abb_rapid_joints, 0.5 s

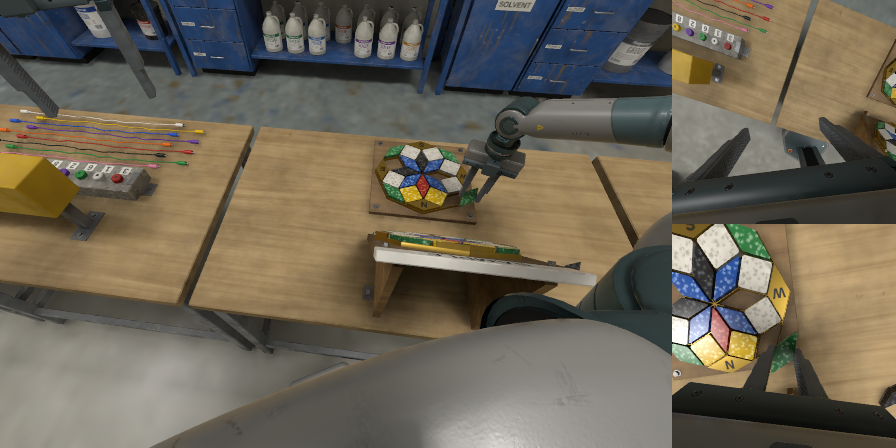R joints 76 77 -105 97 -97 62 66, 482 -570 78, 0 0 -100, -70 -72 0, 36. L joints 112 33 -95 92 -71 97 -121, 622 174 469, 0 0 -100, 0 -100 0, 128. Torso joints 863. Base. Head -20 57. Camera 122 -26 734, 51 -19 -84, -34 -94 0
T_ROB_R: MoveAbsJ [76.0,77.1,-104.7,96.9,-97.1,62.0,66.2], vmax, fine, tool0;
T_ROB_R: g_MoveTo 36.1;
T_ROB_L: MoveAbsJ [112.5,33.0,-94.8,92.0,-71.0,96.8,-120.7], vmax, fine, tool0;
T_ROB_L: g_MoveTo 128.0;
Set_torso [862.7];
Set_base [0.0,0.0,0.0];
Set_head [-20.0,57.0];

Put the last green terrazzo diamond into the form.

T_ROB_R: MoveAbsJ [75.1,72.6,-104.1,93.9,-97.1,61.8,73.6], vmax, fine, tool0;
T_ROB_R: g_MoveTo 26.0;
T_ROB_L: MoveAbsJ [112.5,33.1,-94.8,92.1,-70.9,96.8,-120.6], vmax, fine, tool0;
Set_base [0.0,-0.1,0.0];
Set_head [-19.9,56.9];
